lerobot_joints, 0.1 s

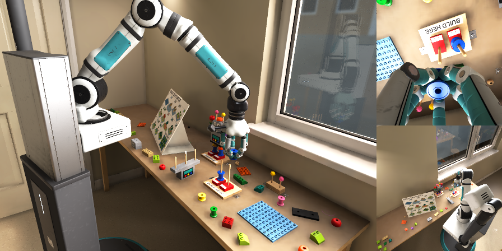R joints 50 35 100 0 45 -53, 416 -418 169, 0 0 -100, 100 6 0, 14, tips 0 -15 146, 13 -5 147, 8 11 146, -9 12 146, -16 -5 147. Torso joints 686. Base. Camera -372 -870 619, 71 62 -35, 66 -75 1
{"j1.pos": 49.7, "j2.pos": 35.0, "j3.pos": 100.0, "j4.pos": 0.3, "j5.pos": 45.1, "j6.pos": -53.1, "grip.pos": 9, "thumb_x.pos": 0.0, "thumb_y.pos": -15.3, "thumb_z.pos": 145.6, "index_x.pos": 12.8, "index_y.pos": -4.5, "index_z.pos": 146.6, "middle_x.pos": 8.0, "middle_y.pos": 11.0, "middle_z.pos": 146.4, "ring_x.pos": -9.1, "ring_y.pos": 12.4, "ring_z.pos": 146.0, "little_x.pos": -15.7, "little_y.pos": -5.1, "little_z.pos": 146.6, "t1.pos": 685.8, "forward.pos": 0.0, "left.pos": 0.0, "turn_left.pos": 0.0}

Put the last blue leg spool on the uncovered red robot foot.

{"j1.pos": 49.7, "j2.pos": 35.0, "j3.pos": 100.3, "j4.pos": 0.3, "j5.pos": 44.7, "j6.pos": -53.1, "grip.pos": 0, "thumb_x.pos": 0.0, "thumb_y.pos": -1.6, "thumb_z.pos": 136.8, "index_x.pos": -9.2, "index_y.pos": 3.1, "index_z.pos": 131.6, "middle_x.pos": -5.5, "middle_y.pos": -8.1, "middle_z.pos": 131.4, "ring_x.pos": 3.1, "ring_y.pos": -6.5, "ring_z.pos": 132.0, "little_x.pos": 6.4, "little_y.pos": 3.8, "little_z.pos": 131.6, "t1.pos": 685.8, "forward.pos": 0.0, "left.pos": -0.3, "turn_left.pos": 0.0}
